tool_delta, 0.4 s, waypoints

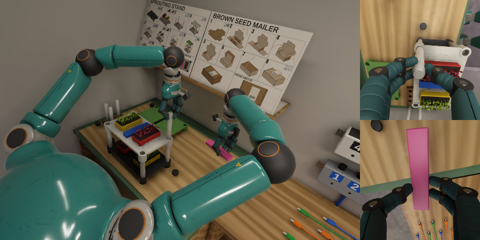R 214 575 640, 0 100 -1, 80 1 60, 23, tips 0 -20 145, 12 21 147, -12 21 147. L -2 475 717, 0 100 1, -68 1 -73, 9, tips 0 14 145, 12 -12 146, -12 -13 146. Base. Camera 768, 5 57 82, 100 -8 0

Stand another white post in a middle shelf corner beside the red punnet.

R500500500500500500485t500515494i500489497m500488496 L500500519500500500491t500484493i500512495m500514494 B500500500
